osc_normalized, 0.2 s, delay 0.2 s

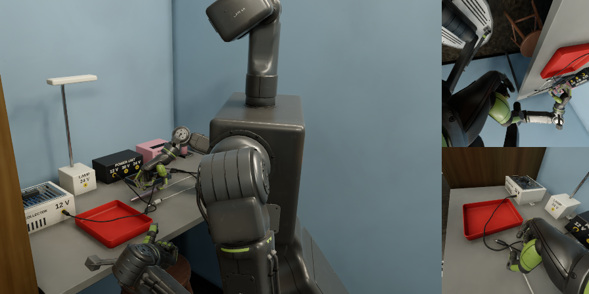R 394 -331 58, -12 44 -89, 96 28 1, 20, tips 16 23 107, 17 71 108, 6 44 74, -10 40 66, -21 39 60. L 260 -32 98, 11 -97 19, 12 21 97, 14, tips 17 -27 106, 17 -67 107, 7 -44 74, -10 -41 66, -22 -39 59. Base. Camera -28 733 624, 16 -93 -33, -98 -18 2

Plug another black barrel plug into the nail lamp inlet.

[0.009, 0.099, -0.075, 0.000, 0.000, 0.000, 0.85, 0.003, 0.013, -0.004, 0.004, -0.021, -0.002, 0.000, 0.000, 0.000, 0.000, 0.000, 0.000, 0.000, 0.000, 0.000, 0.000, 0.000, 0.000, 0.000, 0.000, 0.000, 0.70, 0.000, 0.000, 0.000, 0.000, 0.000, 0.000, 0.000, 0.000, 0.000, 0.000, 0.000, 0.000, 0.000, 0.000, 0.000, 0.000, 0.000, 0.000]
